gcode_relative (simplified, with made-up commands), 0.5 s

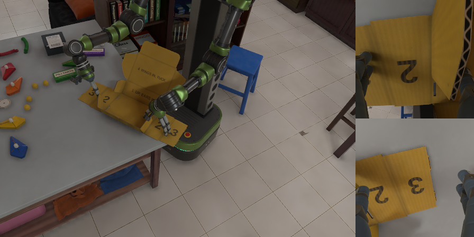R 628 -236 806, 1 -9 -100, 3 -100 9, 126, tips 0 -81 143, 12 73 147, -12 74 146. L 539 156 767, 1 1 -100, -1 -100 -1, 126, tips 0 77 145, 12 -73 147, -12 -74 147. Base. Camera 1217 701 1886, -54 -34 -77, -62 78 9

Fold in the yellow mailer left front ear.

T1 G91 G1 X16.0 Y73.7 Z-10.6
T1 M100 (thumb) 0.0 5.8 2.1
T2 M100 (thumb) 0.0 -1.2 1.0
T2 M100 (index) 0.0 -0.2 1.0
